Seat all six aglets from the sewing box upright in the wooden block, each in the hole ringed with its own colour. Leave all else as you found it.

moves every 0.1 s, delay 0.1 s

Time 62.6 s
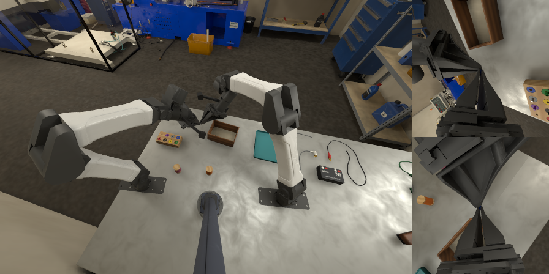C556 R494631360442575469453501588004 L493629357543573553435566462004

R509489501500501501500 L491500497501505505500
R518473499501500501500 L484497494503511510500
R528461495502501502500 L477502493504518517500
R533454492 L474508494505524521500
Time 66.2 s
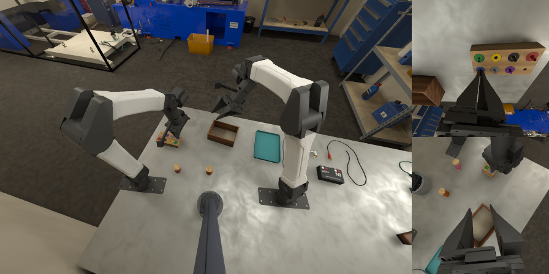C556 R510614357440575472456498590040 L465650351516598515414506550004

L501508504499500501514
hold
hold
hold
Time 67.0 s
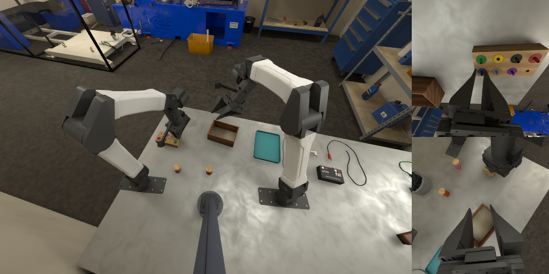C556 R510614357440575472456498590040 L465651351516598514414506550018

L499482500505500498522
L499471500506500498500
L497465500
L495460497503500499500
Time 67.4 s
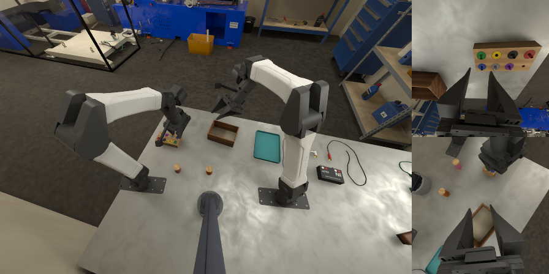C556 R510614357440575472456498590040 L464643350517597518414506550040

L492459491
L490463488
L491471489
L494482493
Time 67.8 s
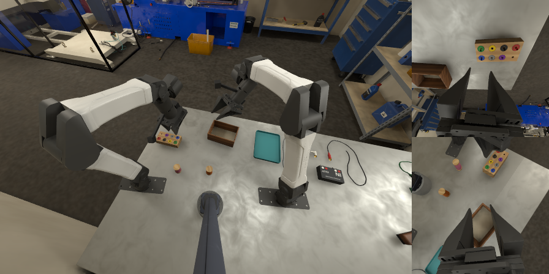C556 R510614357440575472456498590040 L462632346518597519414506551040

hold
hold
hold
hold
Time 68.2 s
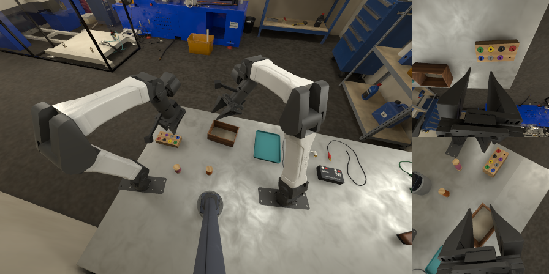C556 R510614357440575472456498590040 L461630345518597518414506550040

hold
hold
hold
hold
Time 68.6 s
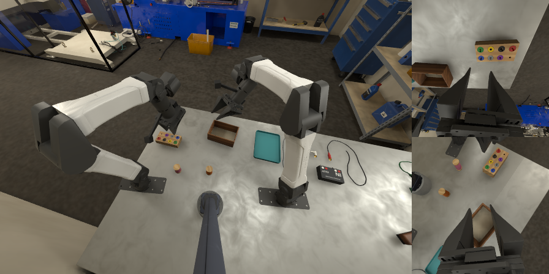C556 R510614357440575472456498590040 L461630345518597518414506550040

hold
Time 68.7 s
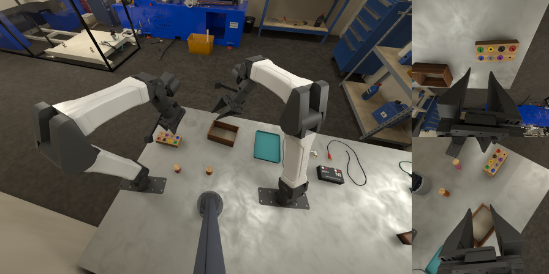C556 R510614357440575472456498590040 L461630345518597518414506550040

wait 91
L499495501
hold
hold
hold
hold
hold
hold
hold
hold
hold
hold
hold
hold
hold
hold
hold
hold
hold
hold
hold
hold
hold
hold
hold
hold
hold
hold
hold
hold
hold
hold
hold
hold
hold
hold
hold
hold
hold
hold
hold
hold
hold
hold
hold
hold
hold
hold
hold
hold
hold
hold
hold
hold
done
